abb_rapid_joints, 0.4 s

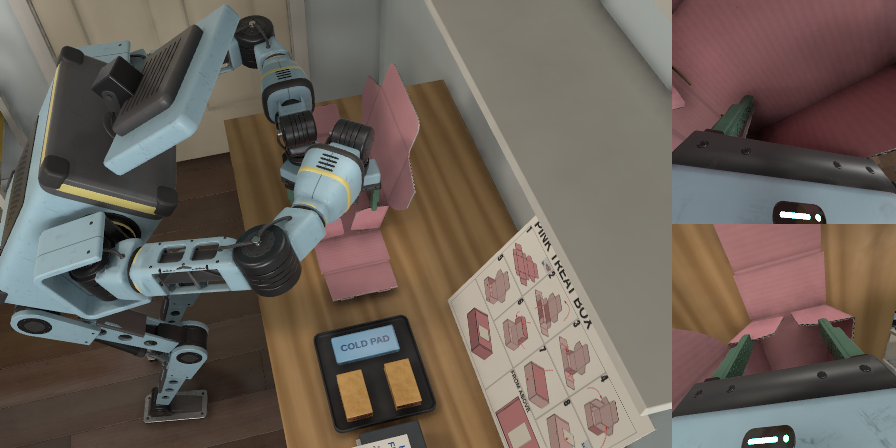R joints 142 21 -99 81 -73 92 -37, 567 -99 101, -3 -2 -100, -99 -10 3, 92. L joints 127 20 -91 102 -89 91 -137, 479 42 13, 2 2 -100, -63 -77 -3, 84. Torso joints 276. Base. Camera 447 -999 1271, 6 59 -80, 99 -13 -3
T_ROB_R: MoveAbsJ [142.2,20.9,-99.2,81.4,-72.8,91.7,-36.5], vmax, fine, tool0;
T_ROB_R: g_MoveTo 91.7;
T_ROB_L: MoveAbsJ [127.0,20.1,-90.7,102.4,-89.2,90.7,-136.8], vmax, fine, tool0;
T_ROB_L: g_MoveTo 83.7;
Set_torso [276.0];
Set_base [0.0,0.0,0.0];

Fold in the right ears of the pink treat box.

T_ROB_R: MoveAbsJ [140.1,21.9,-100.1,84.3,-74.6,88.9,-34.8], vmax, fine, tool0;
T_ROB_R: g_MoveTo 75.6;
T_ROB_L: MoveAbsJ [125.1,20.4,-91.2,101.0,-89.2,89.1,-138.5], vmax, fine, tool0;
T_ROB_L: g_MoveTo 84.0;
Set_torso [275.2];
Set_base [0.0,-0.1,0.0];
